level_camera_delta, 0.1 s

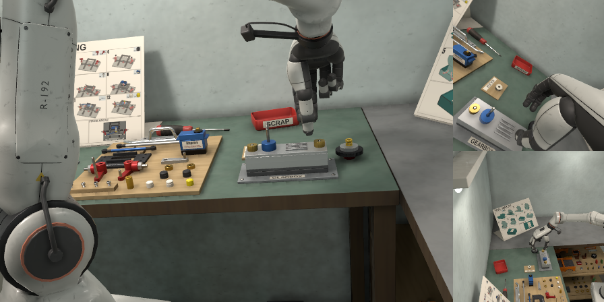R 134 297 965, 1 100 3, 13 -3 99, 56, tips 22 28 177, 33 104 178, 9 105 178, -14 57 94, -31 56 84. Base. Camera 400, -4 34 94, 99 11 0

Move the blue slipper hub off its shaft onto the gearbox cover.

R444498487499500501501t500500500i500500500r500500500l501500499 B500500500
